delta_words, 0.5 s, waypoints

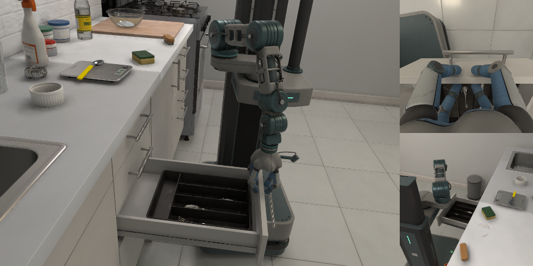R 274 750 984, 0 100 0, -78 0 -63, 39, tips 0 -28 157, 28 0 157, 0 30 157, -30 0 157. Camera 855, 3 48 88, 100 -6 0

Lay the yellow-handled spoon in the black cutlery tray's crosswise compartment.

R left 101 up 152 away 38 tipaway 1 ccw 16 tipleft 1 open 27t500486501i515500501m500513500r487500500
